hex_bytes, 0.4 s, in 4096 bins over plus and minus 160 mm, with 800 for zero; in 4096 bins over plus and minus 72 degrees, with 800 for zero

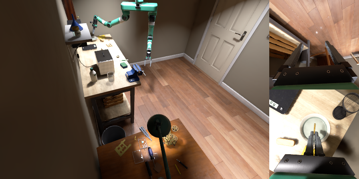R -683 849 2223, -30 89 -33, -72 0 69, 3. L 232 1207 1814, -5 88 -48, 99 0 -11, 80. Base. Camera 1845, 1 70 72, 100 -1 0

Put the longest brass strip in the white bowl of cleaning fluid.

6EB81FAA57FB812805FFF800800800800800800000800800800
